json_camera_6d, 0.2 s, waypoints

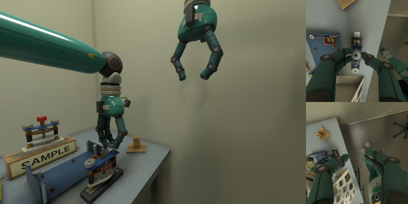R 104 -73 263, -1 99 10, 77 7 -63, 39, tips 0 -29 146, 12 28 146, -12 28 147. L -127 127 319, -1 99 10, 87 5 -50, 16, tips 0 17 145, 12 -16 146, -12 -16 146. Base. Camera 277, 0 -99 -11
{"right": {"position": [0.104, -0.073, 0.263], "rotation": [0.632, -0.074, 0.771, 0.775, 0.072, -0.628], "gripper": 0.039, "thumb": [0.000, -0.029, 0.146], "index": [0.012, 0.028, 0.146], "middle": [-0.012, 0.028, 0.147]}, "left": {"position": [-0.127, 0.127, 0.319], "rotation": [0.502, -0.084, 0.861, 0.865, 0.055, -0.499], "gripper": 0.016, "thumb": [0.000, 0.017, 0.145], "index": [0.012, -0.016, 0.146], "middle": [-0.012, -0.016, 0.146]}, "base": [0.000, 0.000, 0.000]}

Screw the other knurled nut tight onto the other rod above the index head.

{"right": {"position": [0.104, -0.073, 0.263], "rotation": [0.636, -0.072, 0.768, 0.771, 0.067, -0.633], "gripper": 0.039, "thumb": [0.000, -0.029, 0.146], "index": [0.012, 0.028, 0.146], "middle": [-0.012, 0.027, 0.147]}, "left": {"position": [-0.126, 0.130, 0.321], "rotation": [0.450, -0.087, 0.889, 0.893, 0.049, -0.448], "gripper": 0.001, "thumb": [0.000, 0.008, 0.142], "index": [0.012, -0.010, 0.144], "middle": [-0.012, -0.010, 0.144]}, "base": [0.000, 0.000, 0.000]}
